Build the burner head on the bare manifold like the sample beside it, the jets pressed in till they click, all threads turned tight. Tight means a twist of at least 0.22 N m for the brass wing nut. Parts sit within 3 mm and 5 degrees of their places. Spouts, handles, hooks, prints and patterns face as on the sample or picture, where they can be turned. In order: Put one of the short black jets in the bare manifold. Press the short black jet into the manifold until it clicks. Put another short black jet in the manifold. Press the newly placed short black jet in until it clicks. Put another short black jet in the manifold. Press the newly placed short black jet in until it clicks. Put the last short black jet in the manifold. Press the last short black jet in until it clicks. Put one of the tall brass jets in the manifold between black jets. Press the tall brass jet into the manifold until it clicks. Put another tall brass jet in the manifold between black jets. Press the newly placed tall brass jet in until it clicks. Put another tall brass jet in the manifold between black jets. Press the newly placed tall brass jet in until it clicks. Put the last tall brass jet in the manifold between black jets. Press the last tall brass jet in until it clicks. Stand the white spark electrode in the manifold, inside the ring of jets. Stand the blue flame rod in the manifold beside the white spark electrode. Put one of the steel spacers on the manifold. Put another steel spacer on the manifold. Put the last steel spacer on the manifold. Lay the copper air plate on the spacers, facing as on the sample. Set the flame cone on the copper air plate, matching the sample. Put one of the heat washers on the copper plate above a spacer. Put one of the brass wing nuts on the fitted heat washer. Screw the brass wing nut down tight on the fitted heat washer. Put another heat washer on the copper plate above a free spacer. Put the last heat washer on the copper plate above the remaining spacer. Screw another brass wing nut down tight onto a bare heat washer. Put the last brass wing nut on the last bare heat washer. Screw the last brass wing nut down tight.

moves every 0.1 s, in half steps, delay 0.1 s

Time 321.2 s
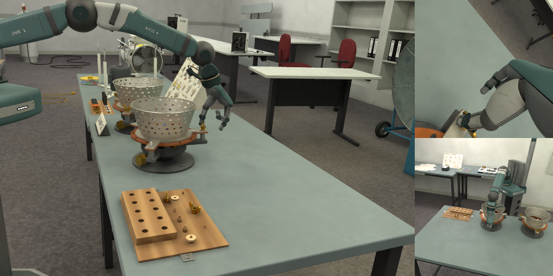C519 R506587543477596484589527536036t527508625i515575626m507543574e412505516

Rt484538492
Rt483539491
Rt484539491
Rt483540490
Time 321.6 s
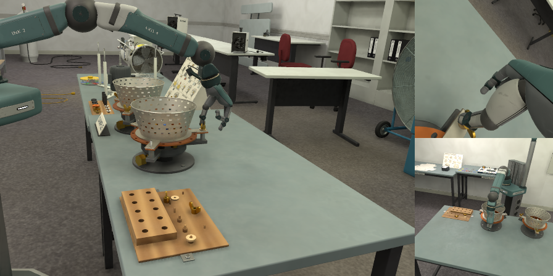C519 R505587543477596484589528536033t526511625i515575626m507543574e412505516

R517498500t483520497i500495500
R511498504t488520497i501486497m500500499
R503498510499496498500t493536491i504469489m500500497
R490492517499494498500t496553480i507459478
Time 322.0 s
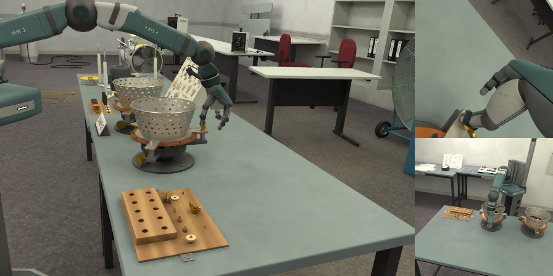C519 R505587543477596485589527536028t525511625i516564624m507543573e411503516

R484484522500494500500t498556476i506466479m500500497
R496478511500498497500t499551475i503483490m500500497
R505482486502502499500t492493503i495532515m500500504
R506492451502510496500
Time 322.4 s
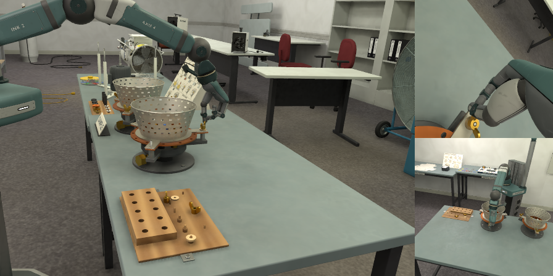C519 R503585545478596484589526538000t523532622i520539613m507543569e409498516

R511504420502516493500i496527509
R510520398502520493500t494487503
R509518394503522490500t498496500
R503518393503522490500t500499500
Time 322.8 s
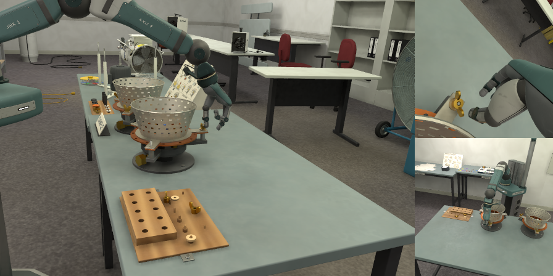C519 R505585532481597488593522529017t515525625i515569625m507543574e409495510

R497520395503520490500
R489522394503520490500
R480522395503522488500
R470520398503522488500
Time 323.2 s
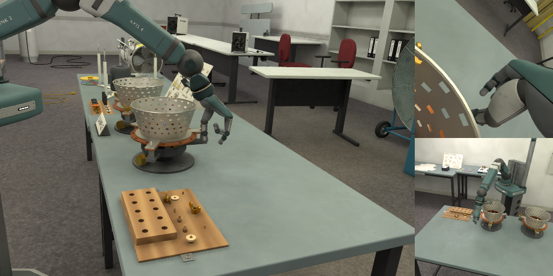C519 R504591507487599494598514512018t515524625i515570625m507543575e406489498

R464520400502520489500
R458520402503520490500
R452522404503522490500
R448522406502522489500
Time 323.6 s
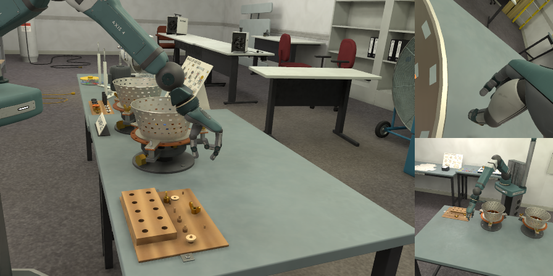C519 R496595487495600498600505496018t515524625i515570625m507543575e402484489

R447520408500520490500t500501500
R445520412500520490500
R447520418500520490500
R456516433500516493500
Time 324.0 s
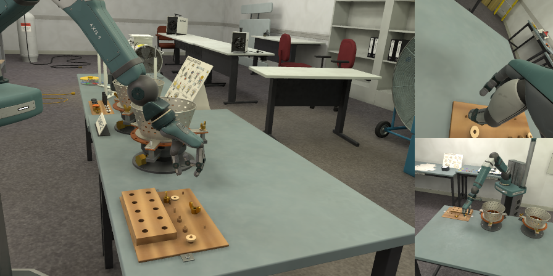C519 R485599468503600499598497481017t515524625i515570625m507543575e399480481

R466512450499512496500
R483506473
R493502488500502500500
hold
